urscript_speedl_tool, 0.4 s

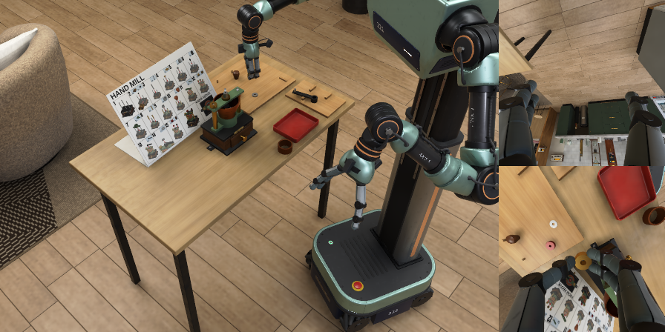R -18 1180 1594, 0 100 0, 31 0 -95, 17, tips 0 -18 145, 12 15 147, -12 17 147. L 188 971 787, -38 89 -24, 53 0 -85, 126, tips 0 75 145, 12 -74 147, -12 -74 147. Base. Camera 1382, -2 73 69, 100 2 0

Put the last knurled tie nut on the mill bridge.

speedl(in_tool([-0.055, 0.043, -0.043, 0.02, 0.00, -0.72]), a=5) # right
rq_move(251) # right
set_thumb([0.000, 0.000, 0.000]) # right
set_index([0.000, 0.000, 0.000]) # right
set_middle([0.000, 0.000, 0.000]) # right
speedl(in_tool([0.000, 0.000, 0.000, 0.00, 0.00, 0.00]), a=5) # left
rq_move(0) # left
set_thumb([0.000, 0.000, 0.000]) # left
set_index([0.000, 0.000, 0.000]) # left
set_middle([0.000, 0.000, 0.000]) # left
set_base([0.000, 0.000, 0.000])
